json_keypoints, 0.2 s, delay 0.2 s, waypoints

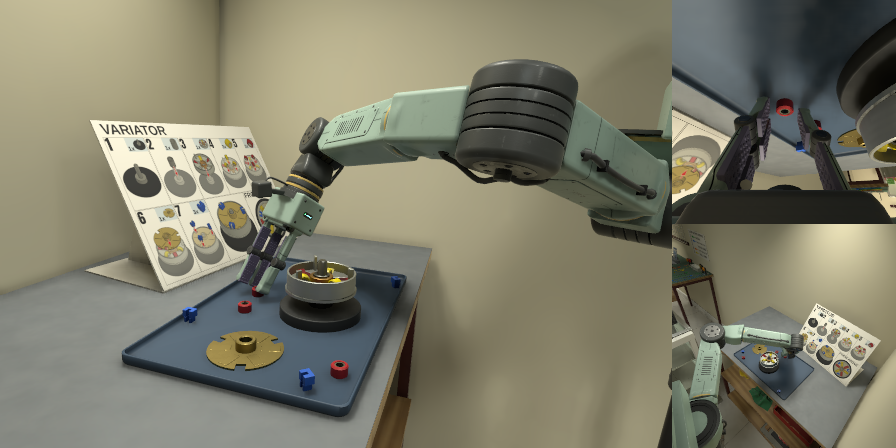R 714 285 33, 15 47 -87, -96 29 0, 31. Base. Camera 263 764 273, 53 -82 -22, -83 -55 5
{"arm": {"points": [696.8, 228.1, 137.7, 738.7, 277.6, 33.6, 690.0, 292.4, 33.4]}, "base": [0.0, 0.0, 0.000]}

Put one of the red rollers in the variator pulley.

{"arm": {"points": [696.6, 228.2, 137.6, 731.4, 279.9, 33.5, 697.0, 290.3, 33.4]}, "base": [-0.3, -0.4, 0.000]}
